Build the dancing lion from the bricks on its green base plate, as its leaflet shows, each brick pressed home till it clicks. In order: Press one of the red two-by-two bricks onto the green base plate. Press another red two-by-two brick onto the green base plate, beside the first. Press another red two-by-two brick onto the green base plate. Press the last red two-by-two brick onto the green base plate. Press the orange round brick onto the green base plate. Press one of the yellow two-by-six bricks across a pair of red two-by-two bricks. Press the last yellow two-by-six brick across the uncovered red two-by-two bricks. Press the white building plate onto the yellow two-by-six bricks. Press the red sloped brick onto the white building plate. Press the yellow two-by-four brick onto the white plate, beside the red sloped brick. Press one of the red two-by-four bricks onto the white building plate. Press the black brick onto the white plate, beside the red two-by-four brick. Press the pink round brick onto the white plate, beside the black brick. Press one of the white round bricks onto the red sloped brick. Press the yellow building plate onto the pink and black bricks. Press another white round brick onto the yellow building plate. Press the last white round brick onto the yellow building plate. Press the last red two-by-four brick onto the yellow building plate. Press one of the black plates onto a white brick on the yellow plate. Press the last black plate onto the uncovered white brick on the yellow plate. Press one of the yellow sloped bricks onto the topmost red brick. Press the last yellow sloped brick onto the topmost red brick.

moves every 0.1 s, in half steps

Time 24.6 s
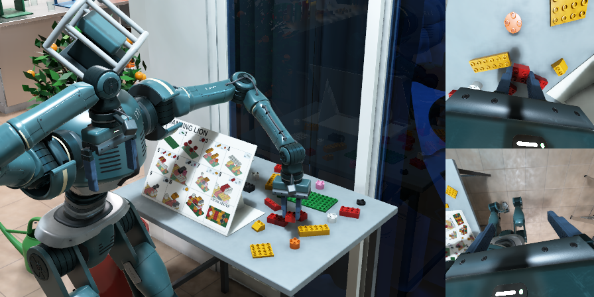C524 R437640528500600500445500417110e383610483 L549734641500600500407500536031e511644696

L572496587500520500500
L570496587502520500500
L572496587500522500500e502498500
L570498583500522498500e508498492
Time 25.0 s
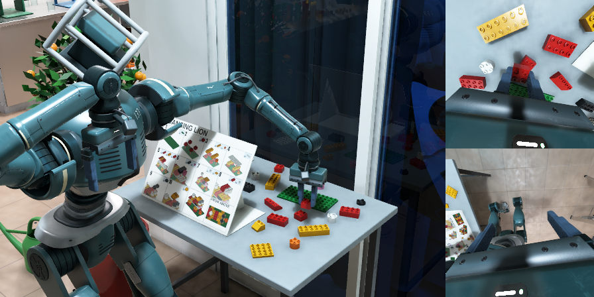C524 R437640528500600500445500417110e383610483 L564733660499600500413499549031e510644698

L563506573500520498500
L551516562502516500500
L532528539502512500500
L515532517
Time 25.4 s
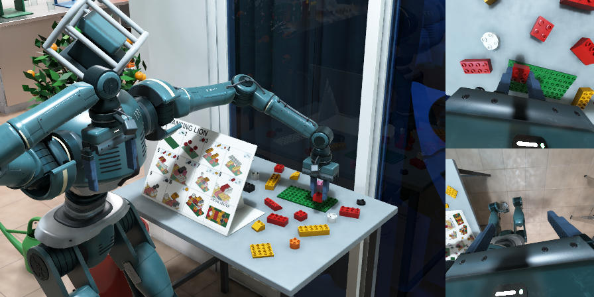C524 R437640528500600500445500417110e383610484 L575736673499600500419500559031e512646694

L504522504500502498500
hold
hold
hold
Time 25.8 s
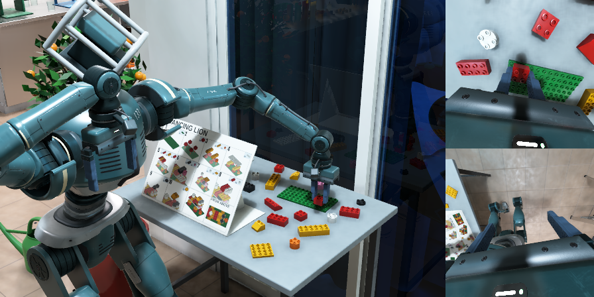C524 R437640528500600500445500417110e383610484 L576739673500600500420500560031e513647693

L500504506500502500500
L498510510500502498500
L498512508
L498512502
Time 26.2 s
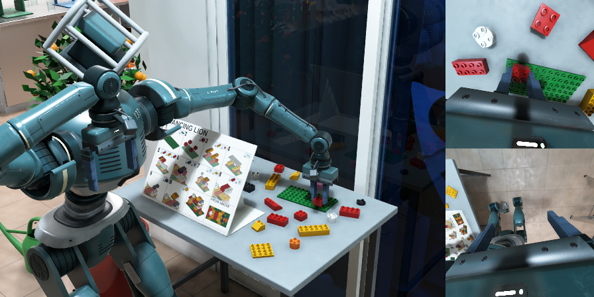C524 R437640528500600500445500417110e383610484 L575741675501600500420501560031e513648694

L500510500
L500512498
L500516498
L500522500
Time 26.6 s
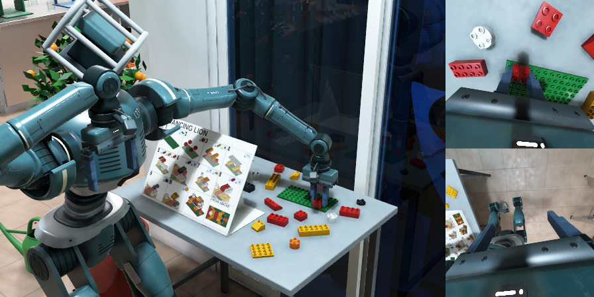C524 R437640528500600500445500417110e383610484 L575743674501600500420501560031e513649693

L500528500
L500530500
L500532500
L500530500
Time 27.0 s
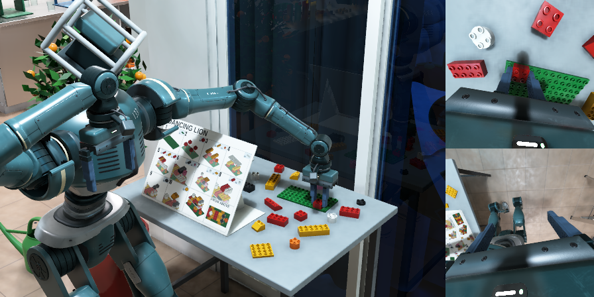C524 R436640528500600500445500417110e383610483 L575743674501600500420501560031e514650691

L500518500
L500506500
L500504500
hold
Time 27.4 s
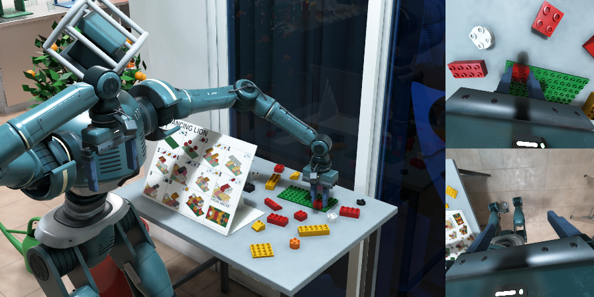C524 R437640528500600500445500417110e383610484 L575743674501600500420501560031e513649693

hold
hold
L500502500498500500517
L500500500
hold
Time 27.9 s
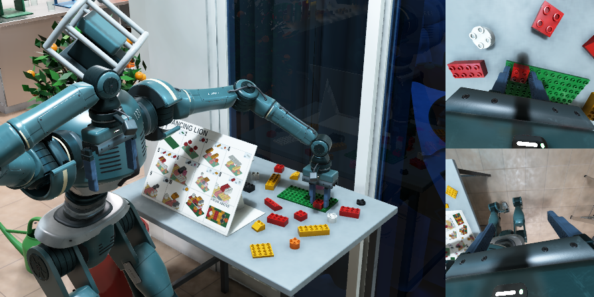C524 R437640528500600500445500417110e383610484 L575743674501600499420501560045e513649693

L500498500
L500496500
L500492500
L498478498500502500500
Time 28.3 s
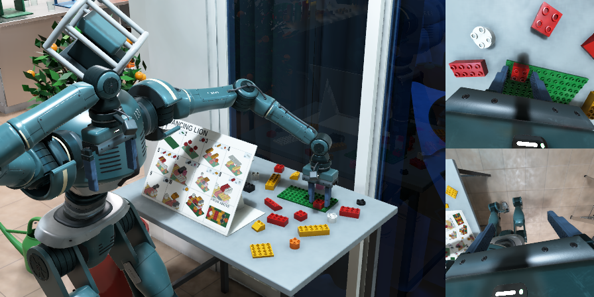C524 R437640528500600500445500417110e383610484 L575742674501600499420501561048e513649693

L492462492502504500500e491480516
L467460469502512500500e483472527
L443472445500520502500
L433488435500524502500
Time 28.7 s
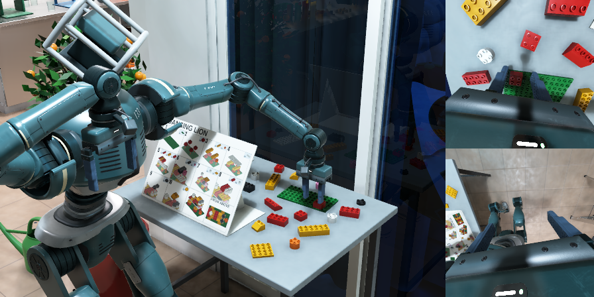C524 R437640528500600500445500417110e383610483 L567735666501600499427501569048e510644698

L439498439502520502500
L454502452502516500500
L466502467500510500500
L481502483498506502500
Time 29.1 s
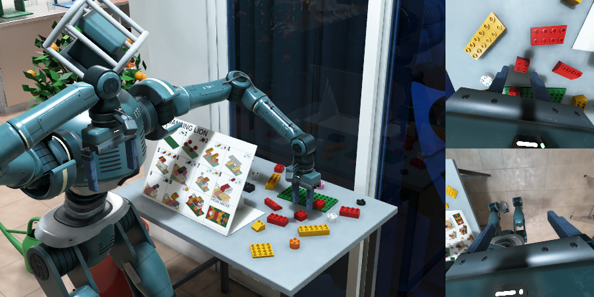C524 R437640528500600500445500417110e383610483 L558735658501600500435500576048e508644700

L494502494
hold
hold
L498516504
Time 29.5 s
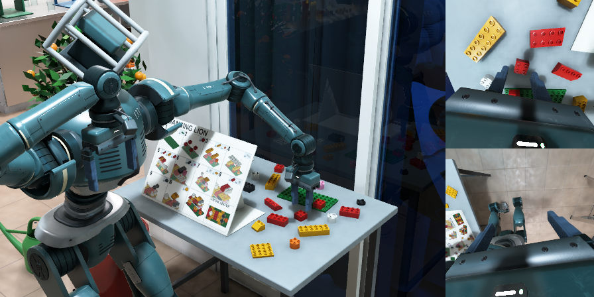C524 R437640528500600500445500417110e383610483 L558735657500600500435500576048e508644700

L498532506
L498536506502502500500
L500530502
L500528500500500498500
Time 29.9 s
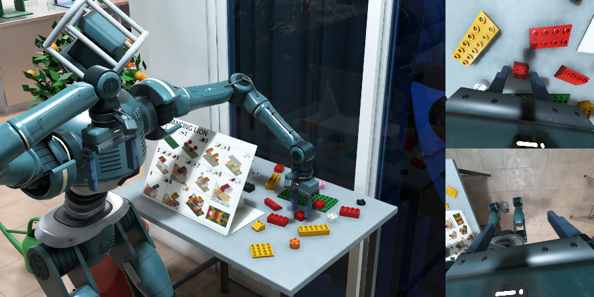C524 R437640528500600500445500417110e383610483 L558742658500600500436499577048e509646698

L500524500
L500516502
hold
hold
hold
